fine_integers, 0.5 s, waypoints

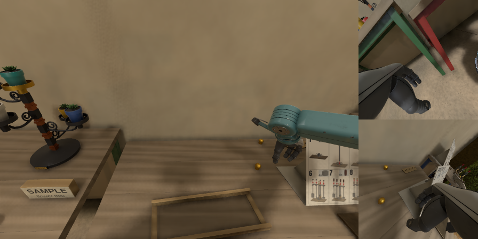R 526 -500 793, 0 0 -100, 7 -100 0, 44, tips 15 17 125, 22 77 125, 4 76 125. L 96 419 483, 0 0 -100, -100 0 0, 49, tips 15 -15 124, 21 -79 126, 4 -79 125. Base. Head -15 31. Camera 244 -24 1199, 83 -23 -51, -26 -96 0
52581,-49971,79269,31389,1159,-6,4369,1496,1750,12452,2151,7653,12527,434,7586,12520,9553,41943,48257,22222,-22153,23,4946,1517,-1470,12418,2104,-7910,12556,416,-7921,12537,0,0,0,-2670,5373

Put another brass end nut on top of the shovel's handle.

52438,-49974,79372,31389,1160,48,4359,1510,1759,12453,2146,7596,12597,437,7654,12590,9480,41952,48270,22230,-22163,45,4942,1529,-1417,12418,2101,-7919,12554,420,-7927,12533,2023,-86,196,-2661,5378
